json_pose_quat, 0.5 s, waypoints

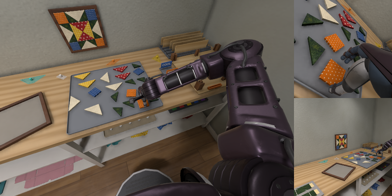R 480 -112 40, 0 0 -100, 100 0 0, 61, tips 13 3 105, 20 77 105, 5 76 105, -8 34 56, -18 33 50. Base. Head -17 52. Camera 123 -24 518, 59 -18 -78, -29 -96 0
{"arm": {"position": [0.480, -0.112, 0.040], "rotation": [0.001, 0.706, 0.708, -0.003], "gripper": 0.061, "thumb": [0.013, 0.003, 0.105], "index": [0.020, 0.077, 0.105], "middle": [0.005, 0.076, 0.105], "ring": [-0.008, 0.034, 0.056], "little": [-0.018, 0.033, 0.050]}, "base": [0.000, 0.000, 0.000], "head": [-0.299, 0.900]}

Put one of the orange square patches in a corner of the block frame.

{"arm": {"position": [0.480, -0.111, 0.026], "rotation": [0.002, 0.706, 0.708, 0.003], "thumb": [0.013, 0.002, 0.105], "ring": [-0.009, 0.034, 0.056], "little": [-0.017, 0.033, 0.050]}}
